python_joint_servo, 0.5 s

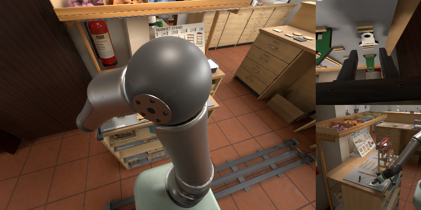R joints -50 11 1 128 -77 35 115, 436 292 54, 71 0 -71, 0 100 -1, 35. Torso joints 393. Base. Camera 7 129 550, 62 -18 -76, -28 -96 0
arm.servo_j([-0.868, 0.200, 0.021, 2.226, -1.347, 0.605, 2.007])
arm.gripper.move(0.035)
torso.move(0.393)
base.move(0.000, 0.000, 0.000)

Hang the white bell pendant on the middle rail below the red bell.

arm.servo_j([-0.874, 0.253, 0.009, 2.255, -1.474, 0.573, 2.156])
